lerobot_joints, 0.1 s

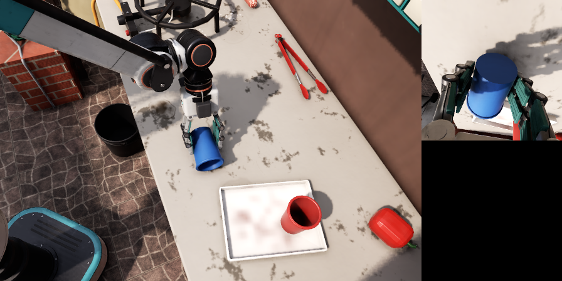R joints 41 60 137 -23 94 -80, 498 -535 52, -31 -25 -92, 62 -78 0, 64. Torso joints 210. Camera 132 -673 770, 46 15 -88, 40 -92 5
{"j1.pos": 40.9, "j2.pos": 59.6, "j3.pos": 137.3, "j4.pos": -23.1, "j5.pos": 94.1, "j6.pos": -80.5, "grip.pos": 53, "t1.pos": 210.2}

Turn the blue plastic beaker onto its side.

{"j1.pos": 39.6, "j2.pos": 61.6, "j3.pos": 138.8, "j4.pos": -27.1, "j5.pos": 94.9, "j6.pos": -80.2, "grip.pos": 51, "t1.pos": 210.2}
